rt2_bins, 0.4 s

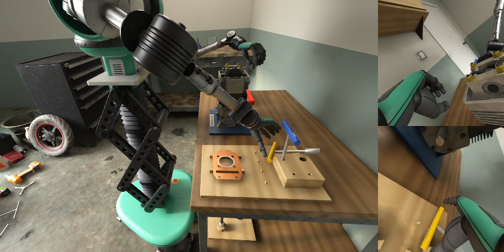R 542 -158 808, 50 -28 -82, 41 91 -6, 96, tips 15 -21 119, 22 117 119, 4 135 117, -15 130 111, -33 115 94. L 534 166 1041, 32 -49 -81, -42 69 -59, 16, tips 15 -31 124, 21 -62 125, 4 -62 125, -12 -63 122, -28 -65 109. Base. Camera 313 -736 1242, -11 85 -51, 99 9 -6

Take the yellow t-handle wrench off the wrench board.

0 131 126 124 128 128 128 0 128 128 128 128 128 128 128 128 128 128 128 128 128 128 128 128 128 128 128 128 128 212 128 128 128 128 128 128 128 128 128 128 128 128 128 128 128 128 128 128
